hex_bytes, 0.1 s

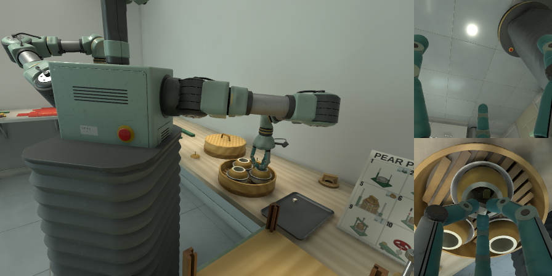R 269 388 839, 0 100 0, -69 0 -73, 12, tips 0 -14 146, 12 7 147, -12 7 146. L -496 139 991, 0 100 0, 99 0 -14, 142, tips 0 82 147, 71 -41 147, -71 -41 147. Base. Camera 490, 2 30 95, 100 -5 0

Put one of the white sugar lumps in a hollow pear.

800800800800800800EE08007F380D80D80D80D7F3800800800800800800800800000800800800800800800800800800800800800
